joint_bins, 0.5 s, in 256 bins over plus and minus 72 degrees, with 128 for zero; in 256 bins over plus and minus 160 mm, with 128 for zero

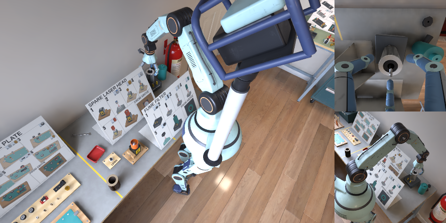R joints 36 41 94 3 42 103, 436 -321 166, 0 0 -100, -79 -62 0, 81, tips 0 -49 147, 42 24 146, -42 24 146. Torso joints 318. Base. Camera 72 664 1121, 13 -58 -80, -95 -29 6

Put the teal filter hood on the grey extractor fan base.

139 124 118 129 142 114 153 128 128 128 128 128 128 128 128 128 128 128 128 128
